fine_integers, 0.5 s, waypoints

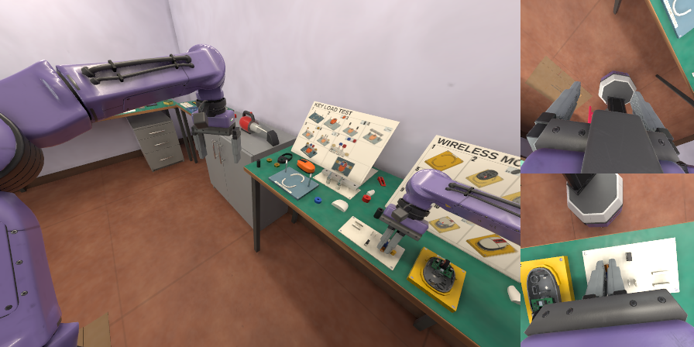R 503 -282 847, -30 22 -93, 59 81 0, 9. L 529 229 1082, 0 0 -100, 0 -100 0, 94. Base. Camera 136 20 1336, 78 18 -60, 22 -97 0
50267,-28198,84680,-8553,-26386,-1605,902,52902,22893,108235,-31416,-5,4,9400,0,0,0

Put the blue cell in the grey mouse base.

49344,-29725,90313,-3296,-27427,-662,32,52867,22900,108255,-31416,-5,-4,9400,-1,1,-2
